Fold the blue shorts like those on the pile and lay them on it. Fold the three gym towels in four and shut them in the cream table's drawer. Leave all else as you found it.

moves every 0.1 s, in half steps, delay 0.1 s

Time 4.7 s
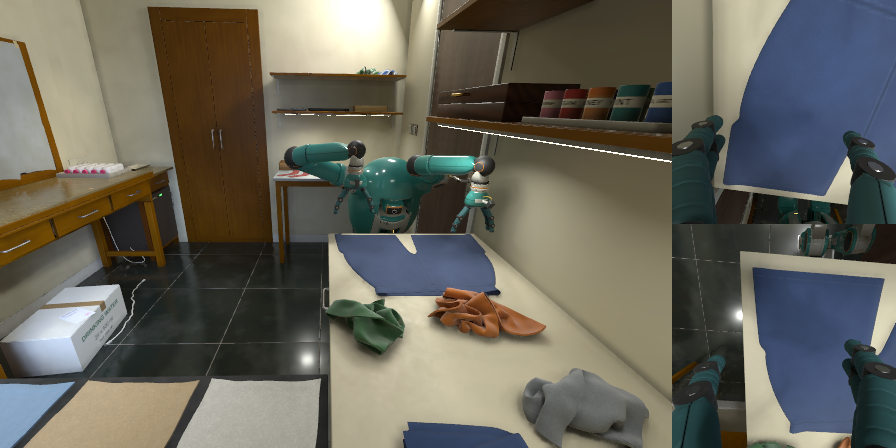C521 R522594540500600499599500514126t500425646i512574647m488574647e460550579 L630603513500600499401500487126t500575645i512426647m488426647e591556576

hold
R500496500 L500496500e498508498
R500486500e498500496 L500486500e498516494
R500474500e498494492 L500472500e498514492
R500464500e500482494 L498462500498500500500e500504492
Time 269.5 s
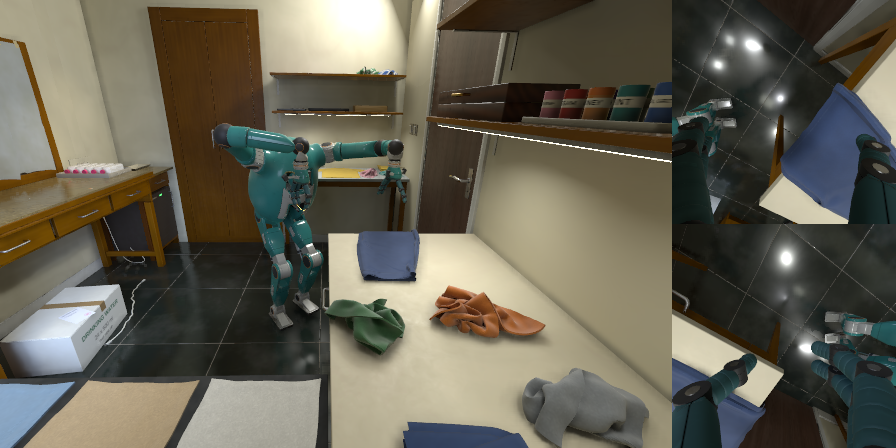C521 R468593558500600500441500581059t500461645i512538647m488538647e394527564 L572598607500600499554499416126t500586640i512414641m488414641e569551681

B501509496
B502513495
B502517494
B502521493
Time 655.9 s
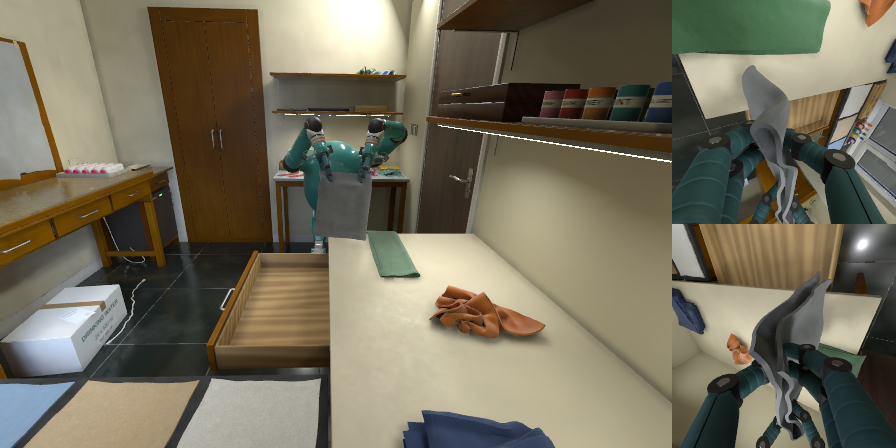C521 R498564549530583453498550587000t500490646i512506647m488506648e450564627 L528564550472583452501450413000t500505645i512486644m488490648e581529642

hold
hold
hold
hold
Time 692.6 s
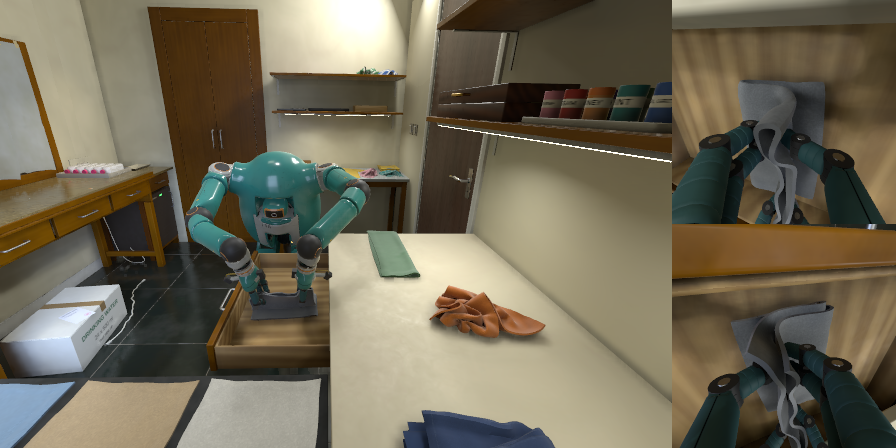C521 R444648464524592530498469595000t500492645i512506648m488506648e382594504 L474646465485594530501531405000t500503644i512485645m488489649e521568507

R498514488504502500500 L502518490504500500500
R500514490 L502518492504500498500
R498508492502500500500 L502512496
L502504498
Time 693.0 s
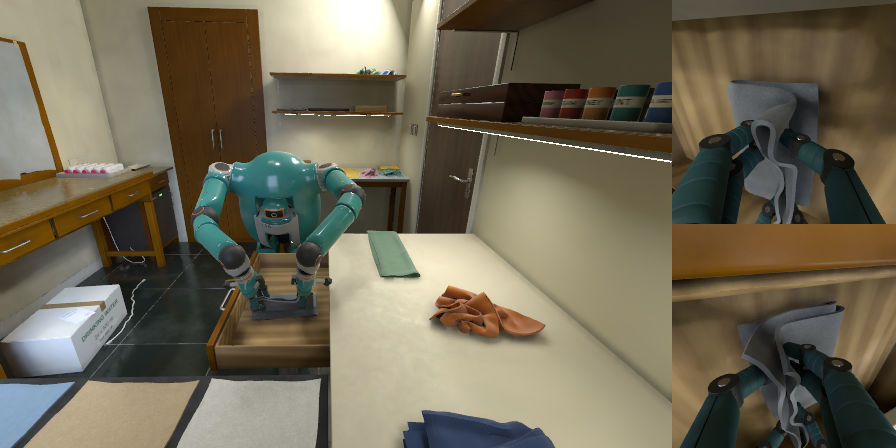C521 R444651462524591533498466594000t500492645i512506648m488506648e387594504 L473651463485593533501534406000t500503644i512484645m488489649e517573506

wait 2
R498502498
Rt500525486i500479488m500477487 Lt500478486i500514494m500526487
Rt500509494i500494494m500493493 Lt500495495i500505498m500511493
Rt500490500i500511499m500511498 Lt500514501i500495501m500494497
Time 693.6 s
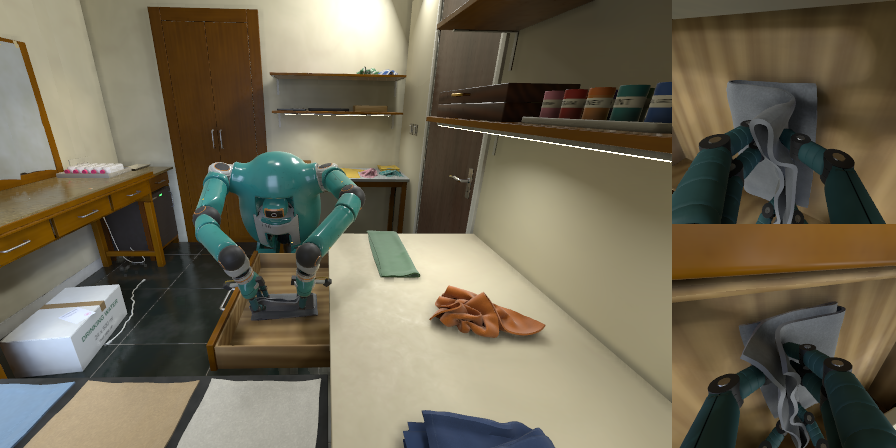C521 R444651461524591534498466594000t500492645i512507648m488507648e389593504 L473651463486593533501534406000t500503644i512484645m488488649e517573506

Rt500483501i500516499m500516498 Lt500521502i500492502m500488498
Rt500481502i500517500m500517499 Lt500523502i500491502m500486499
Ri500511500m500511500 Lt500514501i500494501
Rt500496500i500504500m500504500 Lt500504500i500498500m500496500
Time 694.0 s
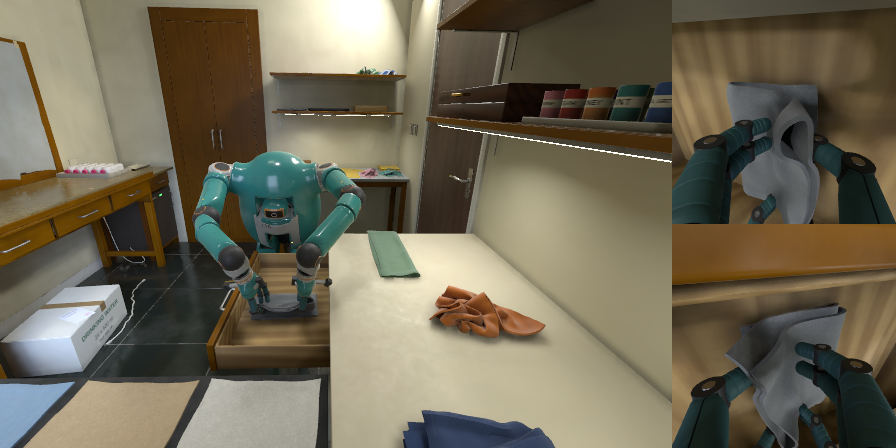C521 R443651461524591534498466594029t500476645i512522646m488522646e389593504 L474651463486593533501534406030t500524646i512477647m488477646e517573506

hold
Rt500502500 Lt500498500m500501500
hold
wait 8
R500496490496500500500 L500496490498500500500
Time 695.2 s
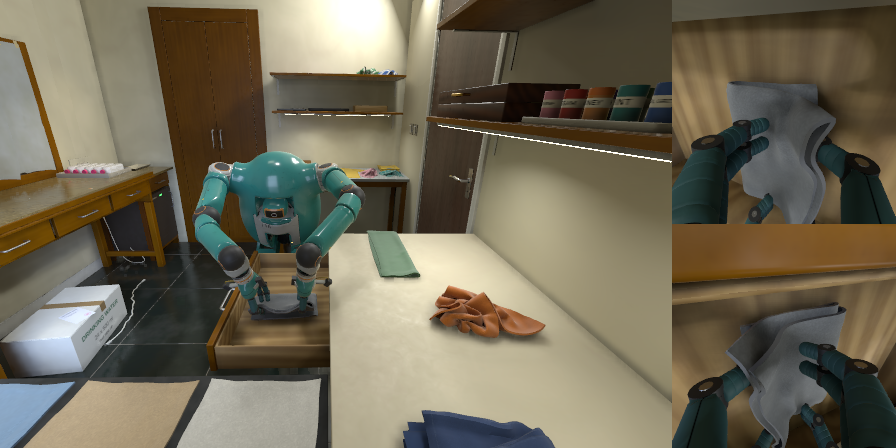C521 R444651461524591534498466594032t500475645i512524646m488524646e389593504 L474651463486593533501534406032t500525646i512476647m488476646e517573506

R501492480492500500500 L501492478494500500500
R501490476490500500500 L501490474490500500500
R501490476490500502500 L501490474490500500500
R501486472486500500500 L501486472486500500500
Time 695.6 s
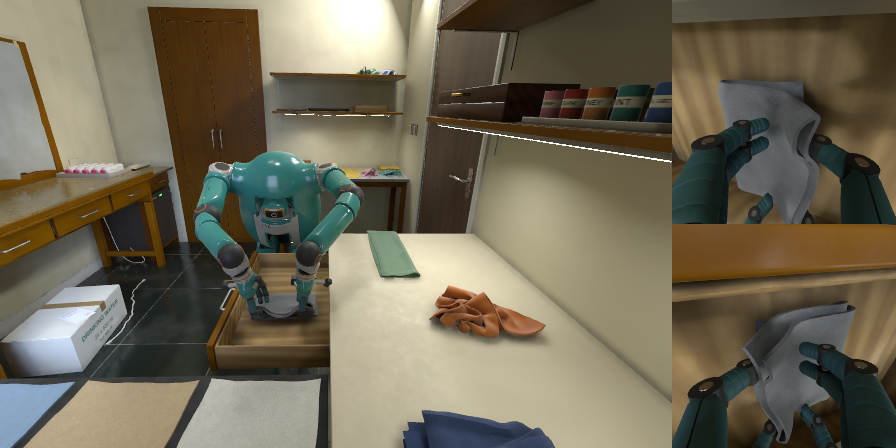C521 R444650457524593528498471596032t500475645i512524646m488524646e390591504 L474649459486595529501529404032t500525646i512476647m488476646e516573505

R501480468484500500500 L501482470482500499500e506474502
R499476468482500499500 L501478468482500499500
R501474470480500499500 L501474470482500499500
R501464480482500499500 L501462480482500499500
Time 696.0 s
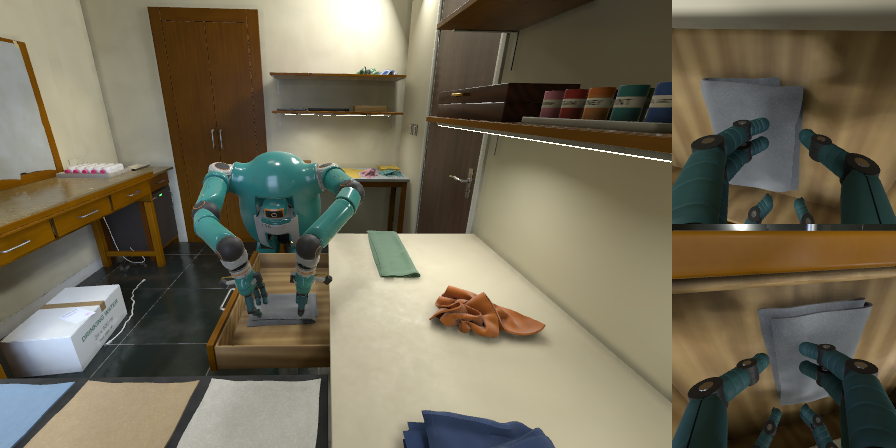C521 R444645450524596517498483599032t500475645i512524646m488524646e389588503 L474645452486598517502517401032t500525646i512476647m488476646e516569506

R502446490482500499500 L500444490480500499500
R500438496482500499500 L500438496480500499500
R500438500482500499500e458476493 L500438498482500501500
R500442506482500499500 L500442504484500502500e531452519
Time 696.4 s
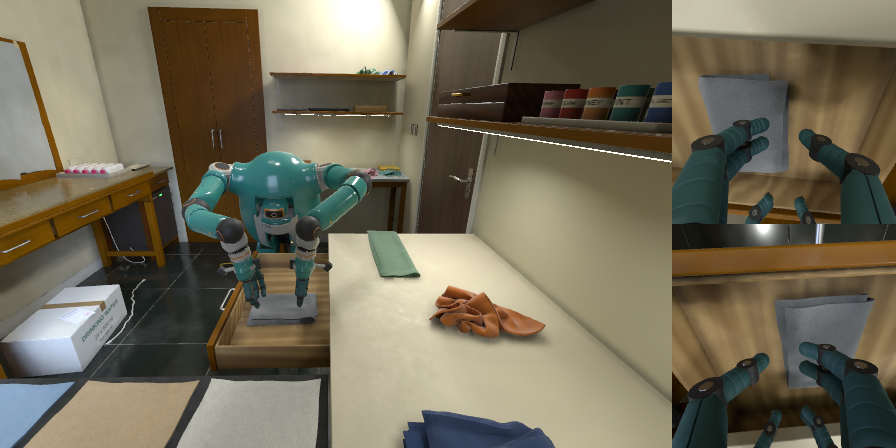C521 R444634448524597503498497600032t500475645i512524646m488524646e382586502 L474633449486599502502502400032t500525646i512476647m488476646e522560508

R500446512482500499500 L500446512482500499500e531450525
R500448516482500499500 L499448518482500499500e531454525
R499448518482500499500 L499448518482500499500
R499446518482500499500 L500444516482500499500
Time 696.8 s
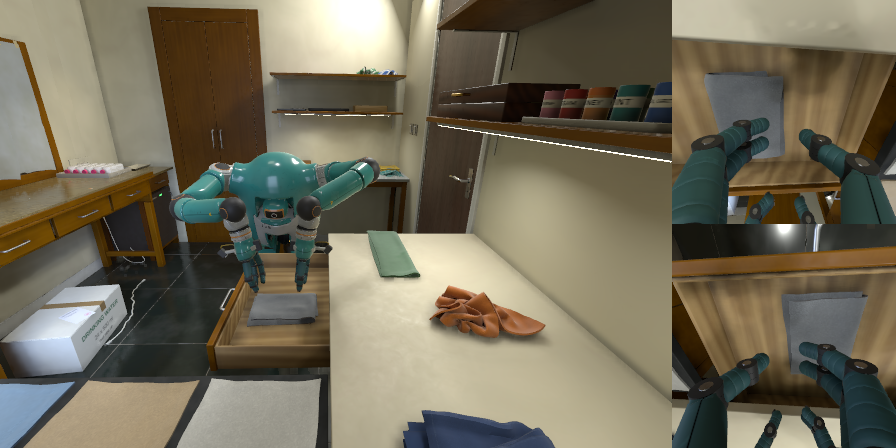C521 R444621450524596489498512599032t500475645i512524646m488524646e372582501 L474621452486598489502489401032t500525646i512476647m488476646e529550513

R500454516484500500500 L500452516484500500500
R500470508 L500470510490500500500
R500490502498500500500
hold
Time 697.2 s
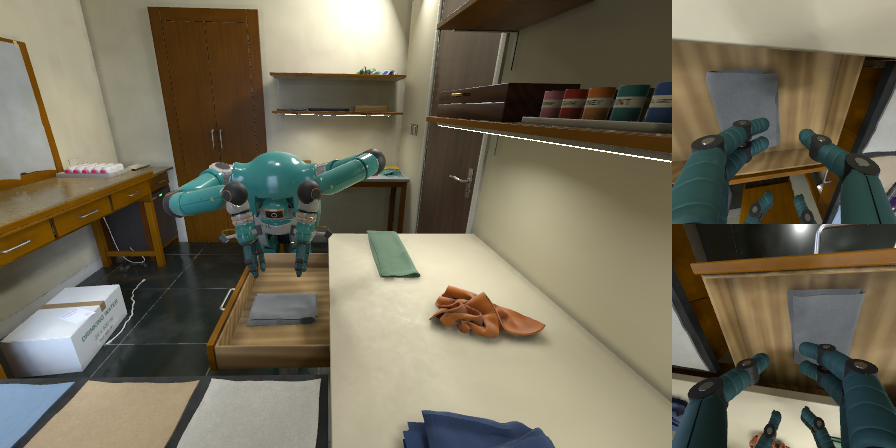C521 R444613453524595480499521598032t500475645i512524646m488524646e368578501 L474613454486597479502479402032t500525646i512476647m488476646e535544518

hold
R496498504 L502500502498500500500t500504500i500496500m500496500
R490494506498500500500 L504498504494500500500t500513500i500487500m500488500
R478492509494500500500 L508496508490500500500t500518500i500482500m500482500
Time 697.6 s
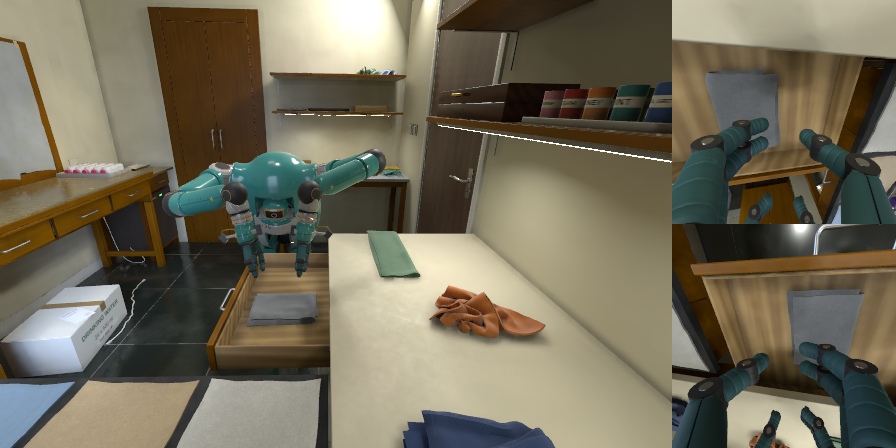C521 R443613453524595480499521598032t500475645i512524646m488524646e367578501 L474613454487597478502478402033t500526646i512475647m488475646e535544518

R468490513492500500500 L512494510486500498500
R457484519492500500500 L516492516480498497500
R449480523490500500500 L517492521476498497500e533482533
R439478526488500500500 L521490523472500497500i500498500
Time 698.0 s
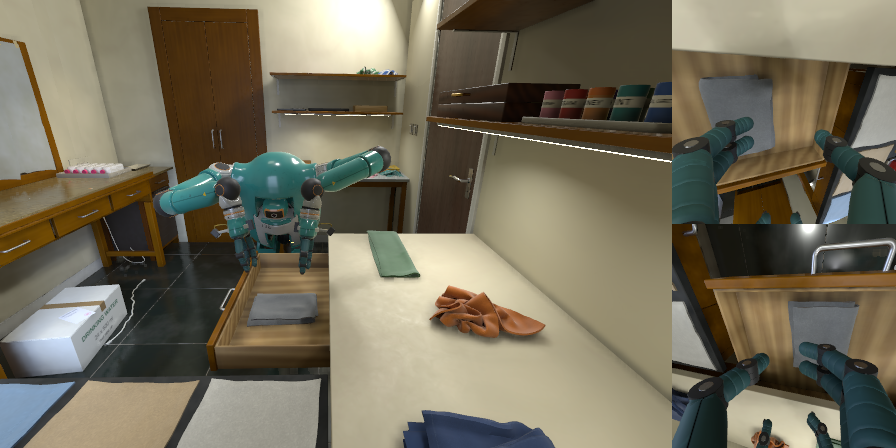C521 R437611455525594475499526596032t500475645i512524646m488524646e359578503 L476612456488594468502468405067t500543646i512459647m488459646e540542522

R433478528488498498500 L523490525470500497500t500501500
R429474530486498498500 L525490527468498497500
R427472532484500500500 L525488529466498497500
R425472532484500500500 L525488529464498497500
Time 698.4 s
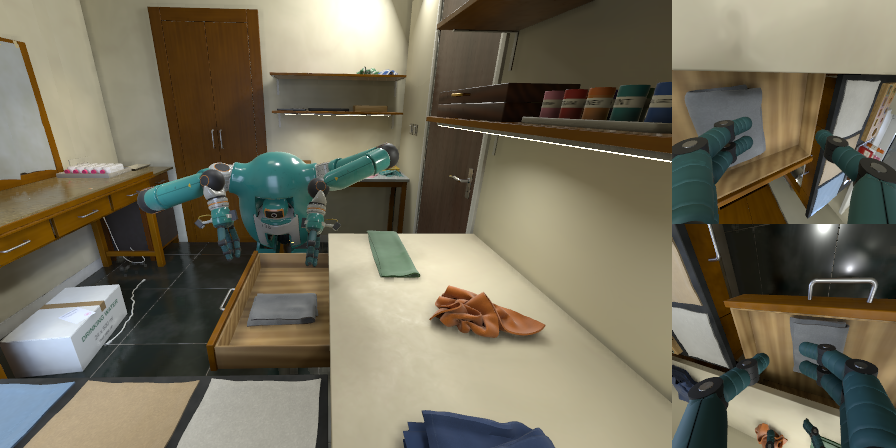C521 R420604462526589464499538592032t500475645i512524646m488524646e342578509 L482609462490583445502444417069t500544646i512457647m488458646e549540531

R427474532486500500500 L525488529464498497500
R429474530486500500500 L525490527466498497500
R431476528486500500500 L523490523468500497500
R437478526488498500500 L521490521470500497500
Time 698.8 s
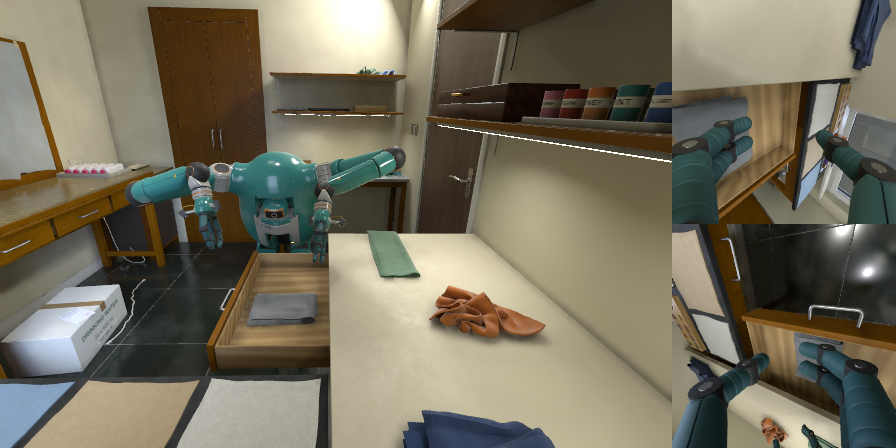C521 R404598469526584453499549587032t500475645i512524646m488524646e325575520 L488606468492566425502425434070t500544646i512457647m488458646e557543539

R447480522490498500500 L517492519474498497500e514506516
R460484517492500500500 L506496514482500499500e492476504
R472490513496500500500 L500498510488500500500e470442493
R478494509496500500500 L510496508490498498500e462426497
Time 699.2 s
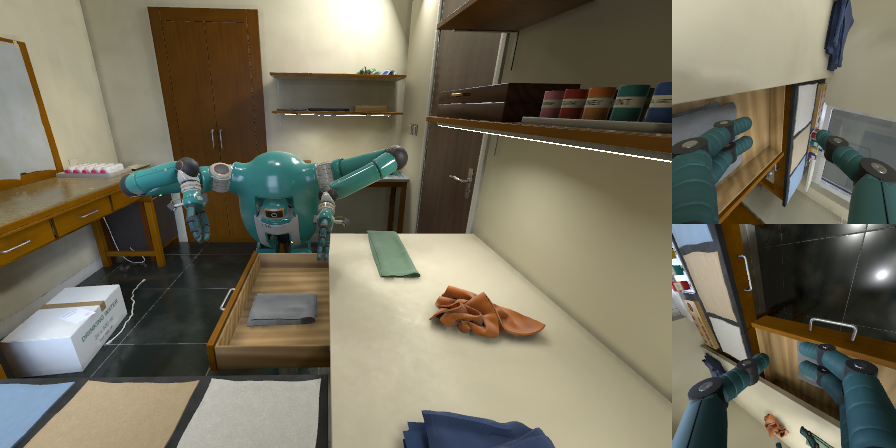C521 R395594473527581447499555583032t500475645i512524646m488524646e314570533 L491604471493553415501415447070t500544646i512457647m488458646e560543543

R482494505496500500500 L514494504492500498500e462432501
R486494506 L510498502496500498500e468442499
L506500502e476468497
R498500500500500500500 Le490488498
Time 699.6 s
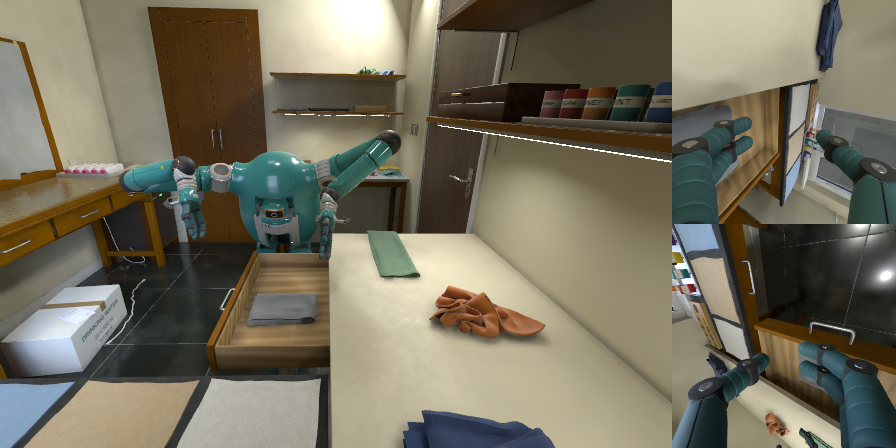C521 R390593475527579445499557582032t500475645i512524646m488524646e310568538 L493603472494548412500412452070t500544646i512457647m488458646e552529542

hold
hold
hold
hold
B499501500
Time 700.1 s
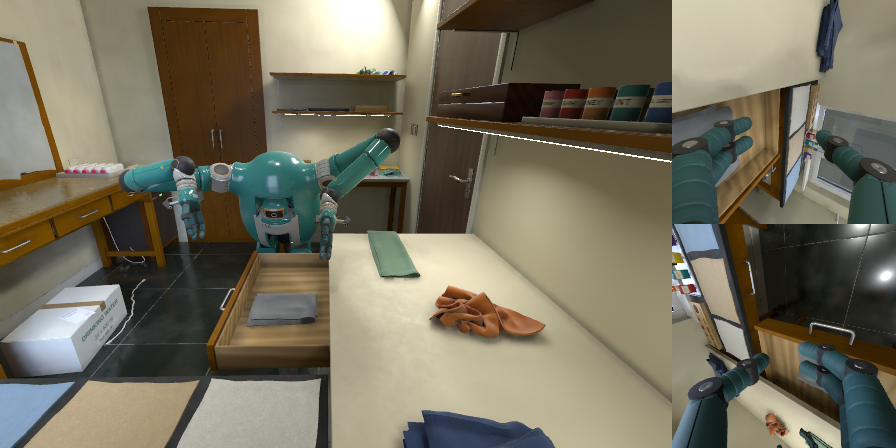C521 R390593475527579445499557582032t500475645i512524646m488524646e310568538 L493604472494548412500412452070t500544646i512457647m488458646e551528542

B494503500
B488507500
B481510500
B474514500
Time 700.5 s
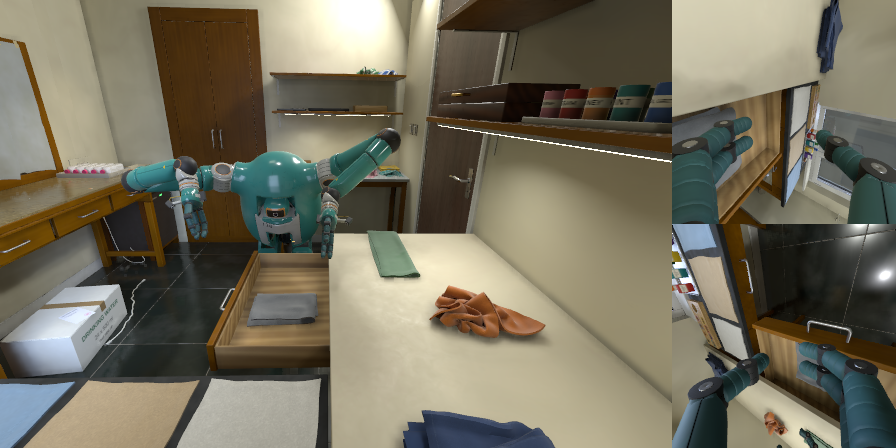C521 R391593477527579445499557582032t500475645i512524646m488524646e311568540 L494604474494548413500412452070t500544646i512457647m488458646e552528544

B468518500
B462521499
B457523499
B452526500
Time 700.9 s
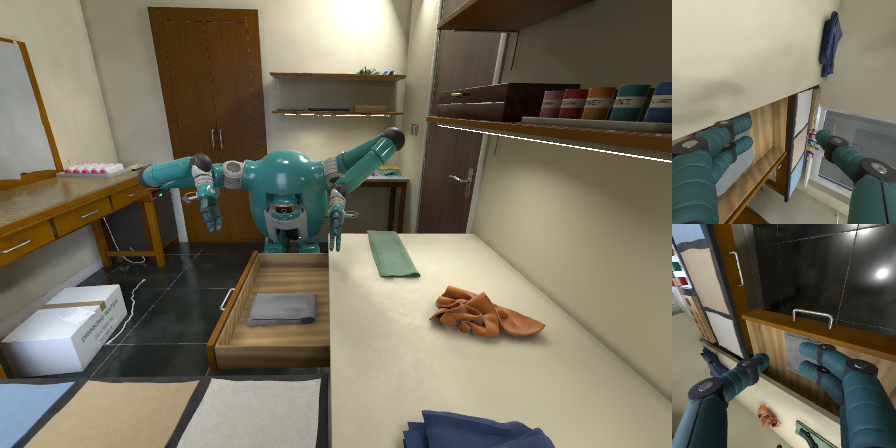C521 R400593493527579445499557582032t500475645i512524646m488524646e318568554 L502604490494548413500412452070t500544646i512457647m488458646e559528558

B448528500
B445530499
B442532499
B440533500
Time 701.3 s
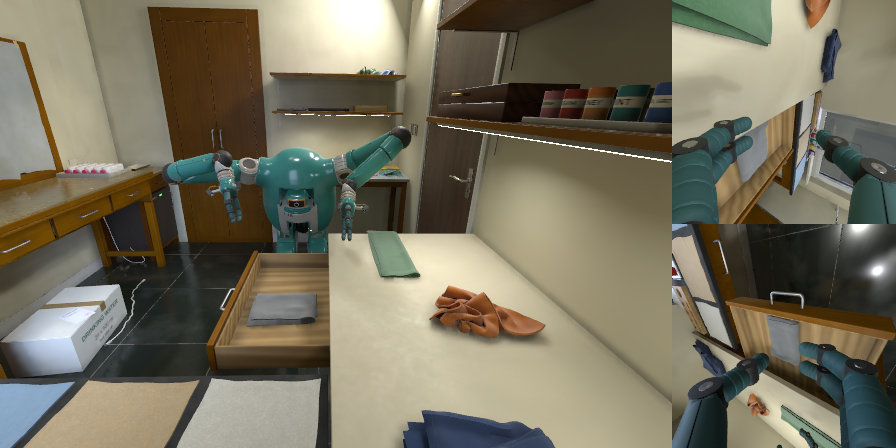C521 R410593513527579445499557582032t500475645i512524646m488524646e330568577 L513604510494548413500412452070t500544646i512457647m488458646e571528580

B439533500
B438534499
B438534499
B438534500
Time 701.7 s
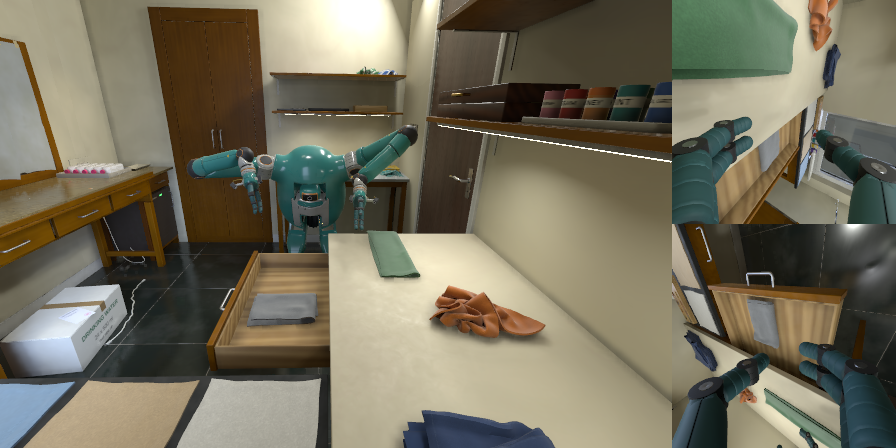C521 R424593541526579445499557582032t500475645i512524646m488524646e344568604 L527604538494548413500412452070t500544646i512457647m488458646e585528607

B440533500
B442531499
B446529499
L498500498 B450528500
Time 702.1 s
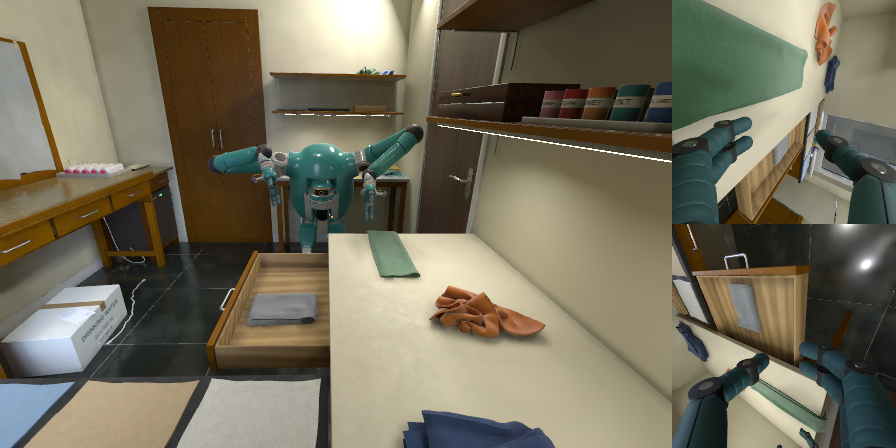C521 R438593568526579445499557582032t500475645i512524646m488524646e358568631 L541604564494548412500412452070t500544646i512457647m488458646e599528634

B454526500
B458523499
B463519499
B470516500
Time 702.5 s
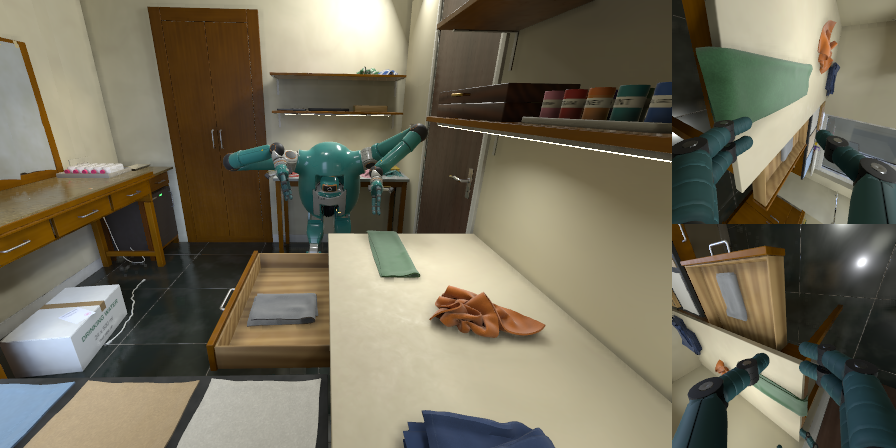C521 R450593591526579445499557582032t500475645i512524646m488524646e369568652 L553604587493548413500412452070t500544646i512457647m488458646e610528654

R498502498 B476513500
B483510500
B489506500
hold
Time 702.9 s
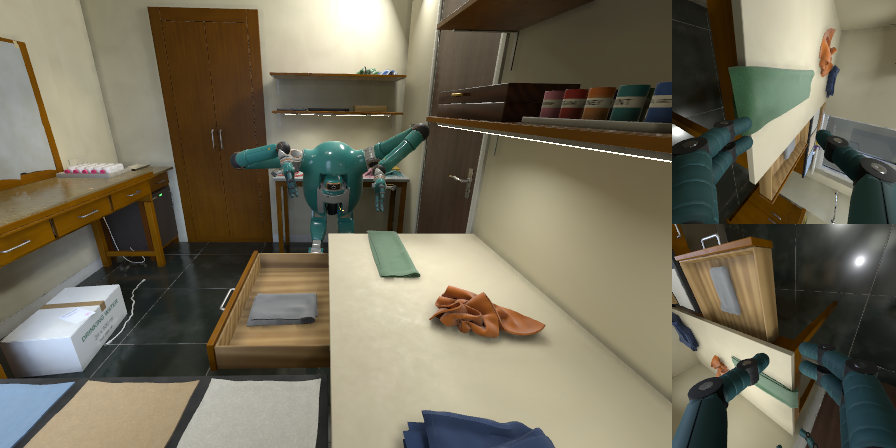C521 R455593601526579445499557582032t500475645i512524646m488524646e375568663 L558603597493548412500412452070t500544646i512457647m488458646e616528666

hold
hold
hold
hold
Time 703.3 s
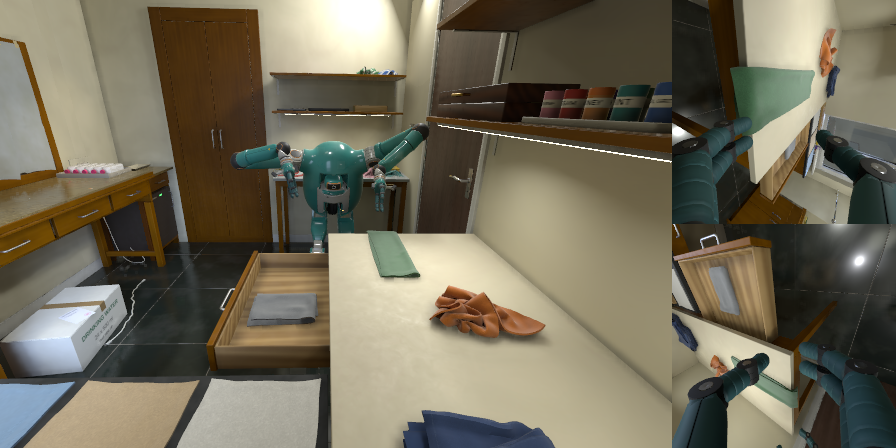C521 R455593600526579445499557582032t500475645i512524646m488524646e375568665 L557604597493548413500412452070t500544646i512457647m488458646e616528667

hold
hold
hold
L500506500498500500500
L502514500496500500500
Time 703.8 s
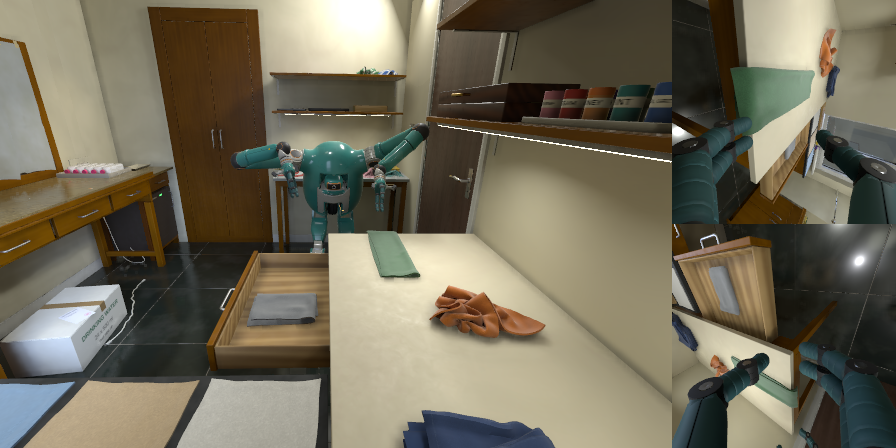C521 R455593601526579445499557582032t500475645i512524646m488524646e375568665 L558604597493548413500412452070t500544646i512457647m488458646e616528667

L502526500494500500500e491514476
L502536500490498500500e481524460
L502548500488498500500e491552454
L502556500486500500500e503578456
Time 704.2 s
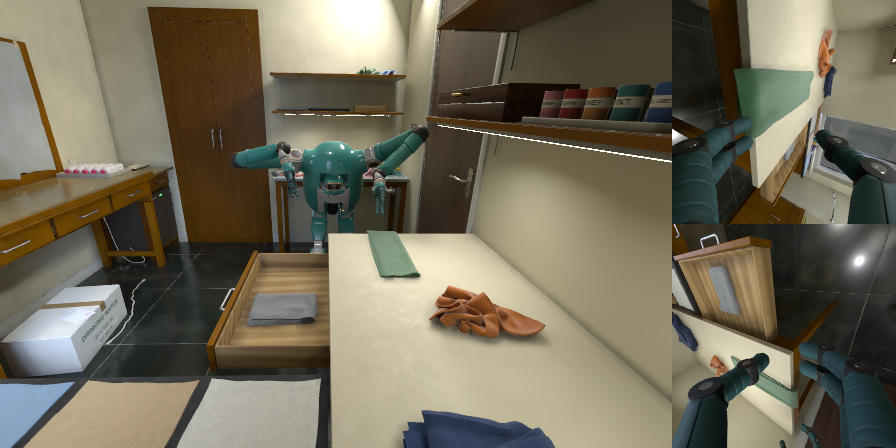C521 R455593601526579445499557582032t500475645i512524646m488524646e375568665 L558609597494544410500410456070t500544646i512457647m488458646e614531661

L504562500484500500500e509594460
L504564500482498500500e507600462
L504564502482498500500e507600470
Re500500500 L502560502484500500500e504594482
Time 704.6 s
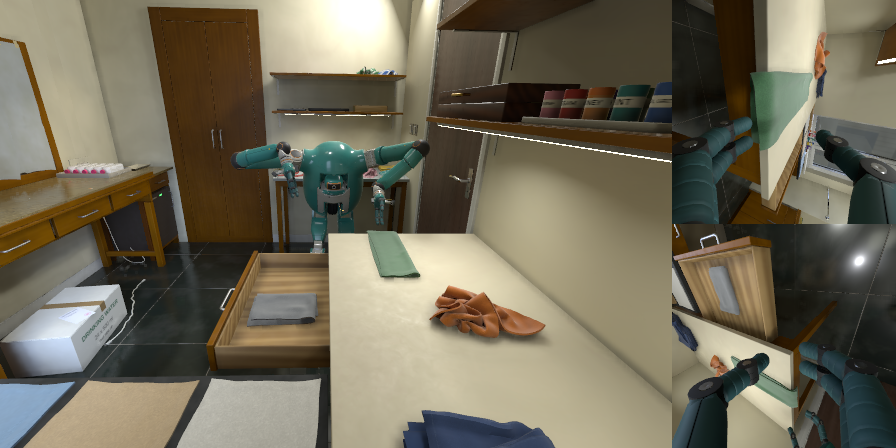C521 R455593601526579445499557582032t500475645i512524646m488524646e375568665 L559622597495533406500406467070t500544646i512457647m488458646e615550652

L502552502486500500500e506580490
L502542500488500500500e504566496
L502532500492500500500e504548500
L502520500496500500500e504528502
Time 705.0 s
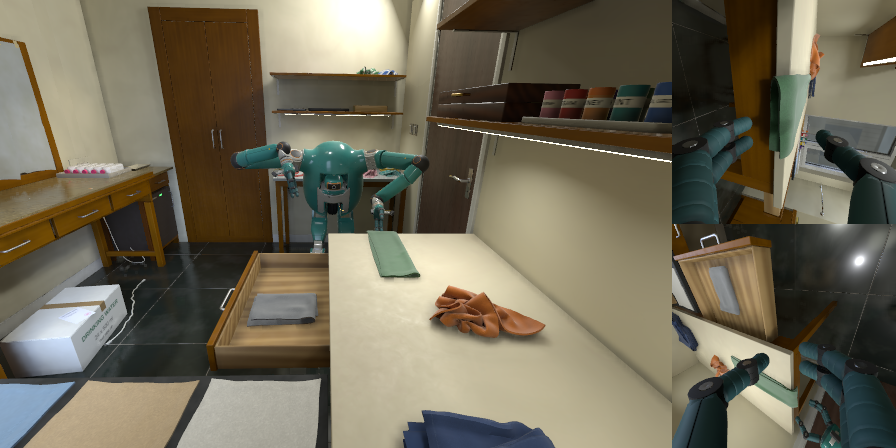C521 R455593601526579445499557582032t500475645i512524646m488524646e375568665 L559632597496524403501403476070t500544646i512457647m488458646e616568649

Le502512502
hold
hold
hold
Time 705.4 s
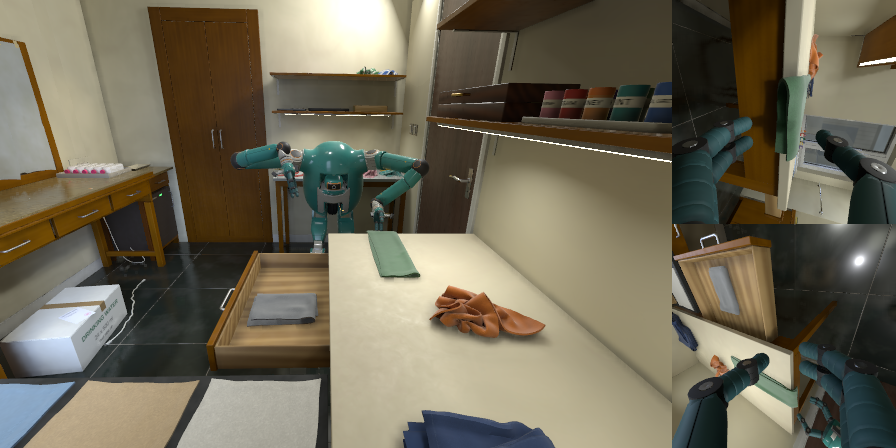C521 R455593601526579445499557582032t500475645i512524646m488524646e375568665 L559635597496521402501402479070t500544646i512457647m488458646e616572650

L500500494
L500500484
L499500472
L497502462
L497502456
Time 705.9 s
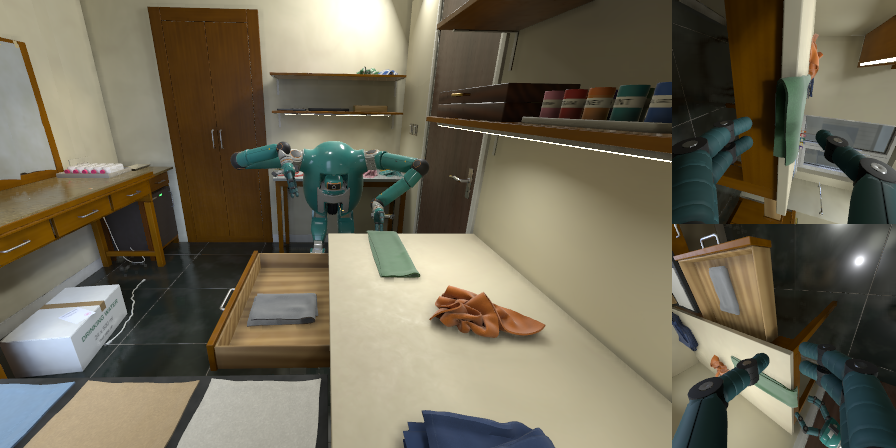C521 R455593601526579445499557582032t500475645i512524646m488524646e375568665 L559635594496521402501402479070t500544646i512457647m488458646e616571649

L497502452
L497500452
L497500458
L499500470
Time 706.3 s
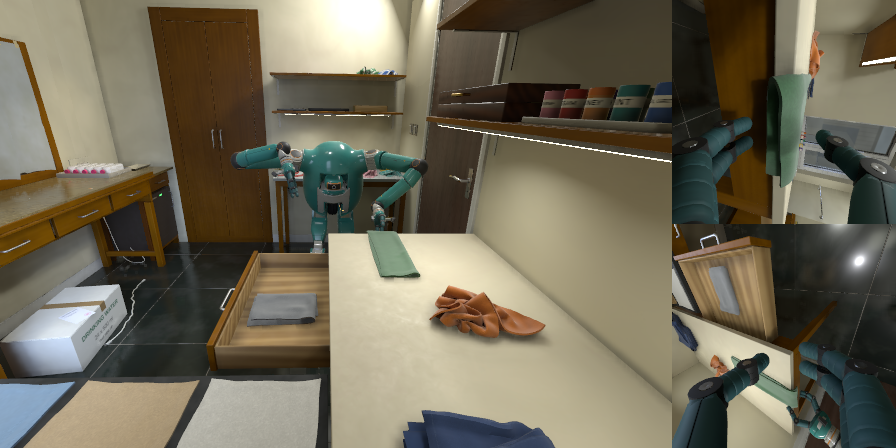C521 R455593601526579445499557582032t500475645i512524646m488524646e375568665 L558636583496521402501402479070t500544646i512457647m488458646e614571647

L500500482
L500500490
hold
hold
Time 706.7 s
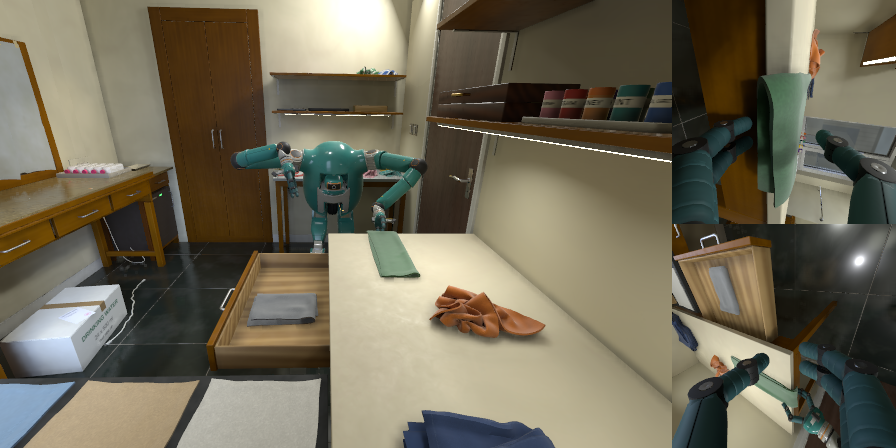C521 R455593601526579445499557582032t500475645i512524646m488524646e375568665 L558635578496521402501402479070t500544646i512457647m488458646e613570647

hold
L500500504t500495500i500505500m500505500
hold
L500500504t500495500m500505500
L500498504t500495500i500505500m500505500
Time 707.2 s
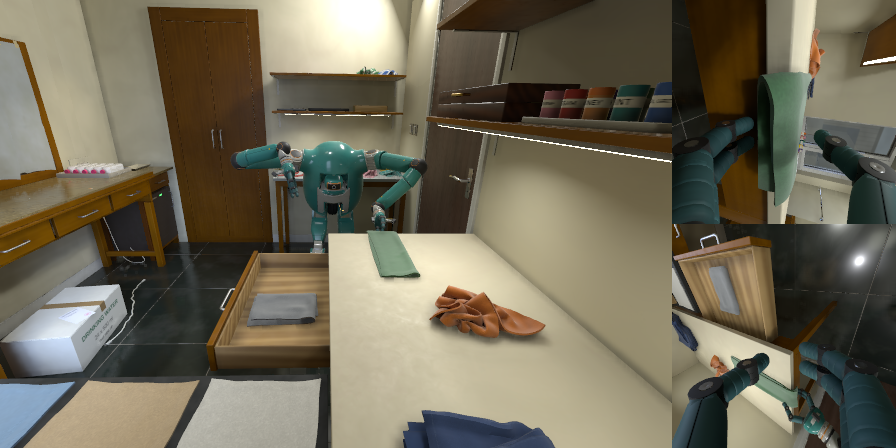C521 R455593601526579445499557582032t500475645i512524646m488524646e375568665 L558635579496521402501402479063t500541646i512460647m488461646e613571647

L500498504t500495500i500505500m500505500
L500498502t500495500i500505500m500505500
L500498502t500495500i500505500m500505500
L500498502t500495500i500505500m500505500
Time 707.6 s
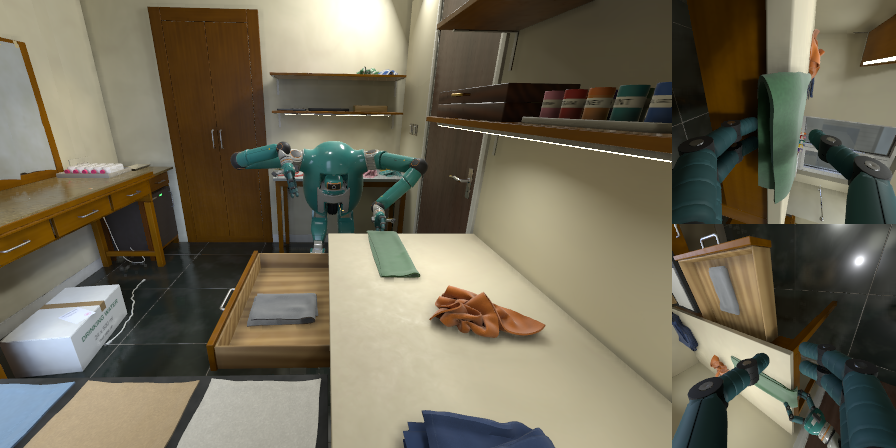C521 R455593601526579445499557582032t500475645i512524646m488524646e375568665 L558635579496521402501402479053t500535646i512465647m488466646e613570647

L500498502t500495500i500506500m500505500e494494496
L500498502t500495500i500506500m500505500e494494496
L500498502t500495500i500506500m500505500e498502500
L500498502t500495500i500506500m500505500
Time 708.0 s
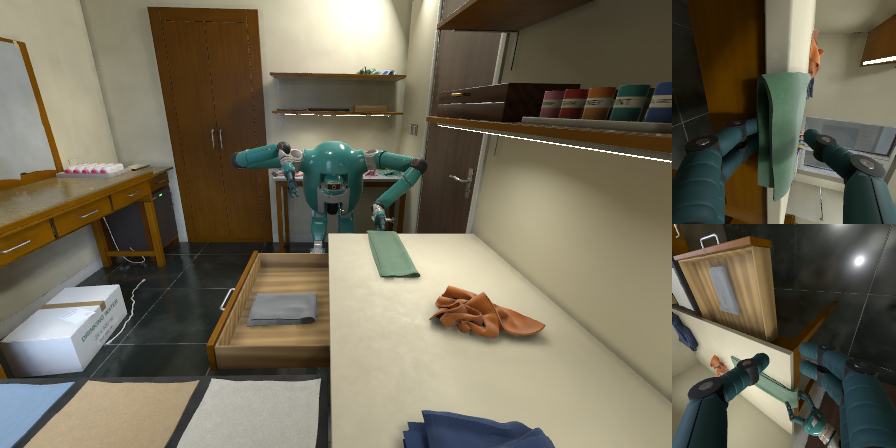C521 R455593601526579445499557582032t500475645i512524646m488524646e375568665 L558635580496521402501402479041t500530646i512471647m488471647e612569646

L500498502t500495500i500506500m500505500
L500498502t500495500i500506500m500505500
L500498502t500495500i500506500m500505500
L500498502t500495500i500501499m500505500
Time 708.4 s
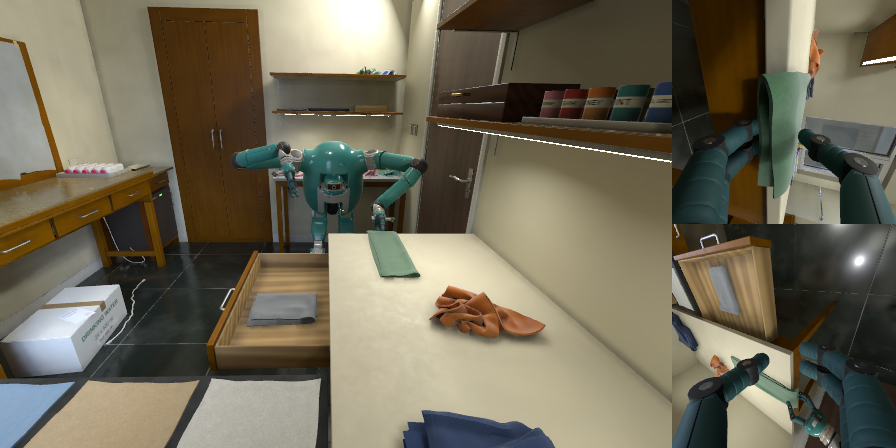C521 R455593601526579445499557582032t500475645i512524646m488524646e375568665 L558634580496521402501402479029t500524646i512477647m488477646e613569647

L500496502t500495500i500501499m500505500
Lt500495500m500505500
L500498502t500495500m500505500
L500498502t500495500m500505500
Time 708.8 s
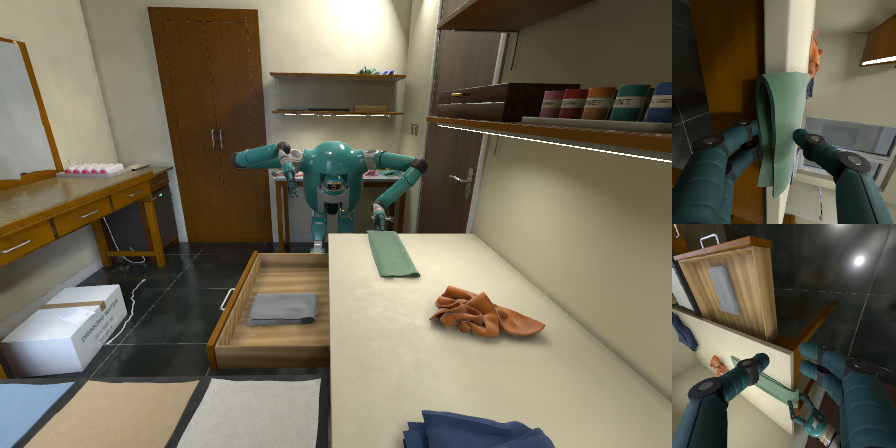C521 R455593601526579445499557582032t500475645i512524646m488524646e375568665 L558634581496521402501402479022t500518646i512476647m488482647e613569647

L500500504t500495500m500505500
Lt500494500m500505500
L500500502t500494500m500505500
L500498502t500494500m500505500
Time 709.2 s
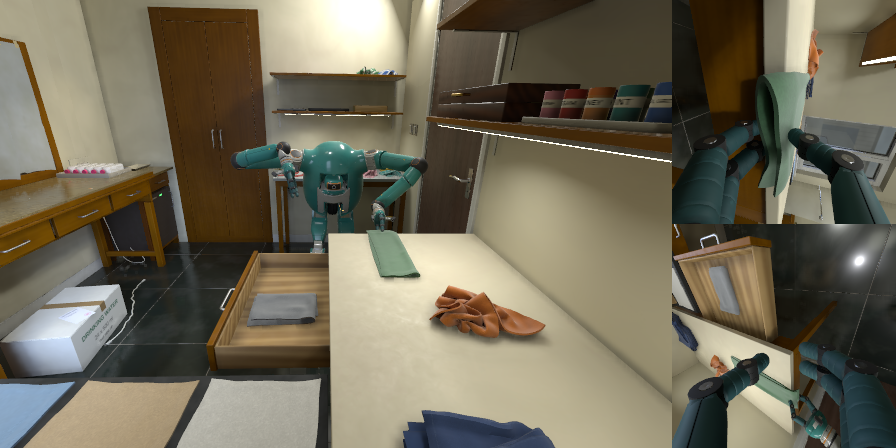C521 R455593601526579445499557582032t500475645i512524646m488524646e375568665 L558634581496521402501402479012t500512646i512478647m488488647e613569647

L500498502t500493499m500505500
L500500502t500492499m500506500
L500500502t500497498m500507499
Lm500508499
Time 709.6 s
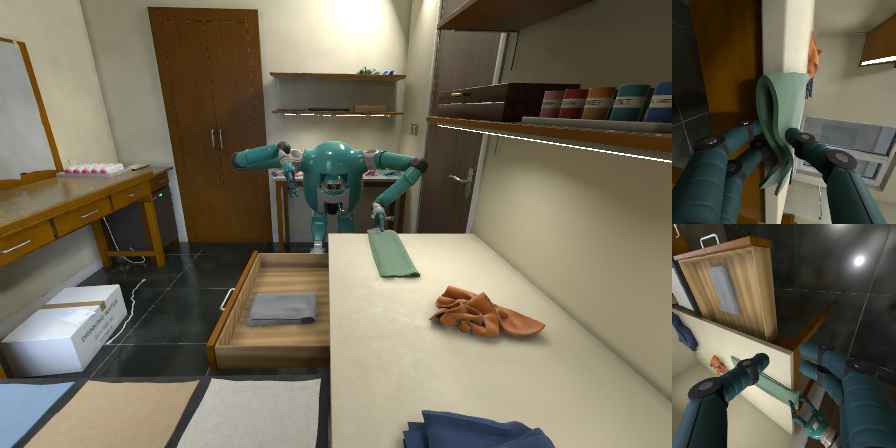C521 R455593601526579445499557582032t500475645i512524646m488524646e375568665 L558633582496521402501402479008t500510647i512478647m488490648e613569647

Lt500489495i500505498m500508496
Lt500477489i500514496m500515492
Lt500468482i500521492m500522487
Lt500468480i500519493m500526486
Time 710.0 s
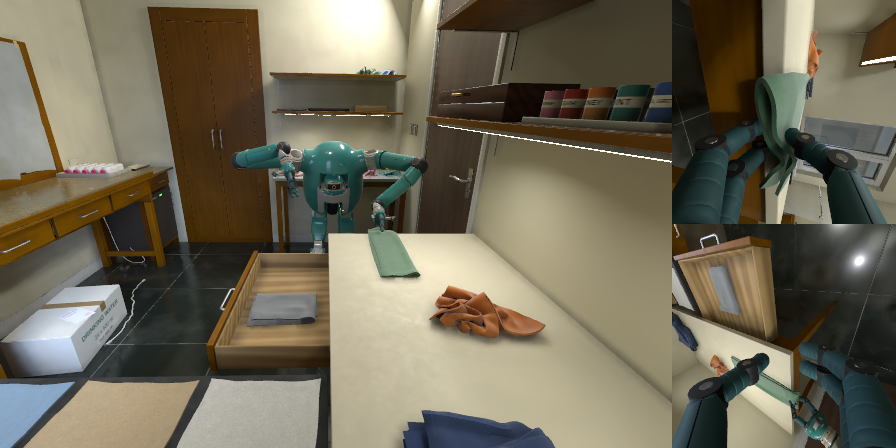C521 R455593601526579445499557582032t500475645i512524646m488524646e375568665 L558633582496521402501402479006t500509647i512480646m488492648e614569647

hold
hold
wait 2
L500490496506500500500
L500474494510500500500
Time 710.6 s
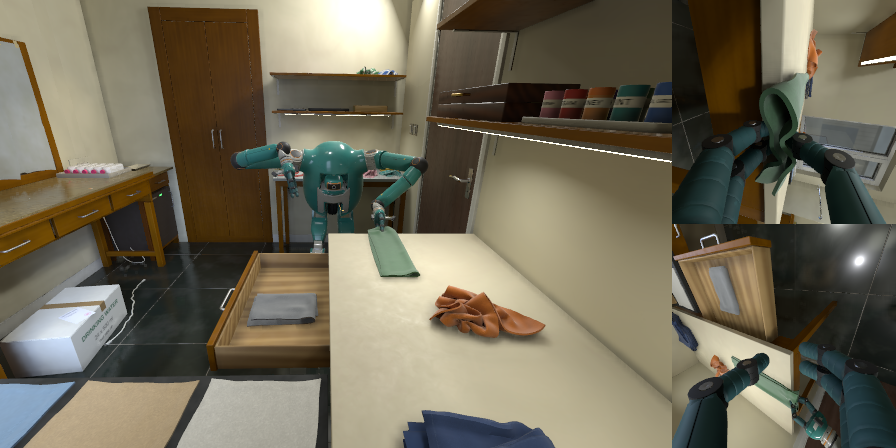C521 R455593601526579445499557582032t500475645i512524646m488524646e375568665 L558633582496521402501402479000t500506646i512488644m488491648e614569647

L500466492512500500500
L500464490512500500500
L500456488514498500500
L500450484516498498500e504442516
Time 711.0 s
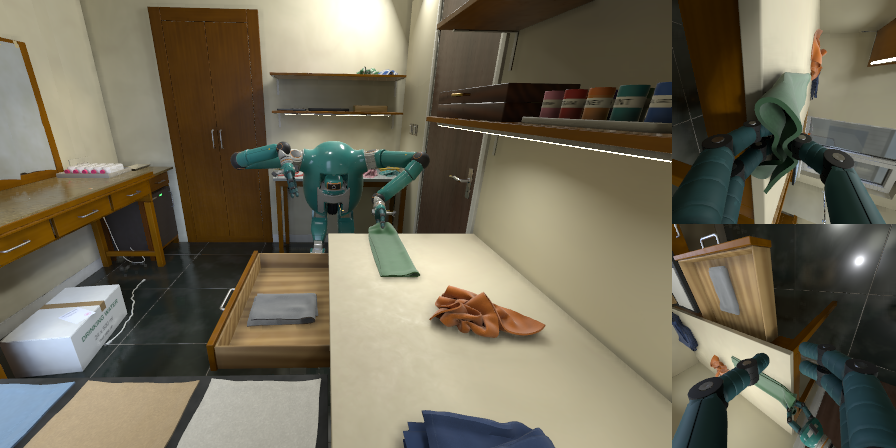C521 R455593601526579445499557582032t500475645i512524646m488524646e375568665 L558627580496529404501404471000t500505646i512488644m488491648e616561650

L500446482516500500500
L498446484516500500500
L500446484518500500500
L498444484518500500500
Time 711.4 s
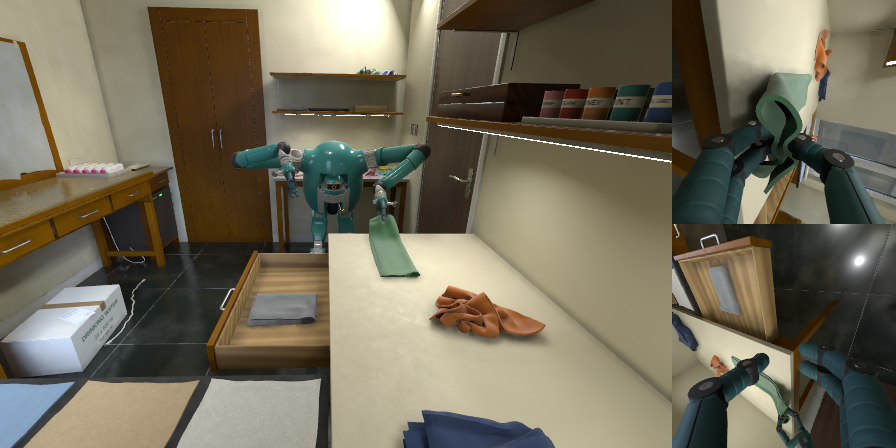C521 R455593601526579445499557582032t500475645i512524646m488524646e375568665 L558617577496539408501408461000t500505646i512488644m488491648e617550654

L498438482518500500500
L496432482518500500500
L494430484518498500500
L494430484518498500500
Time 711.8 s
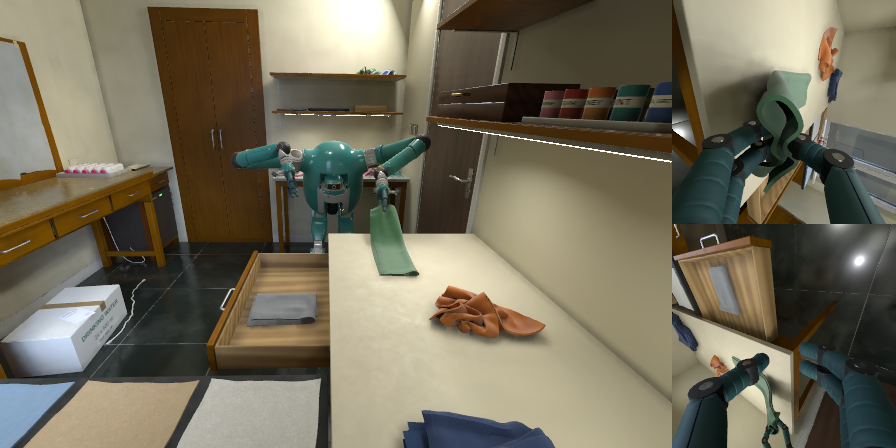C521 R455593601526579445499557582032t500475645i512524646m488524646e375568665 L557602574496552415501415448000t500505645i512488644m488491648e617539659

L494432482520500500500e490466512
L496430484520500500500e490478506
L492428490518500500500e492482504
L490424496516500500500
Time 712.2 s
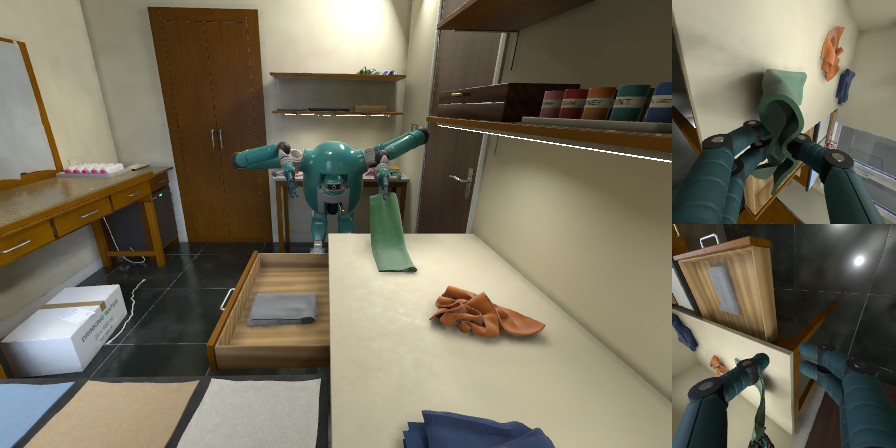C521 R455593601526579445499557582032t500475645i512524646m488524646e375568665 L556587570496563423501423437000t500504645i512488644m488491648e615532662

L488424498516500500500e486486496
L488424498516500500500
L490426498516498500500
L488422498514498500500e474486485
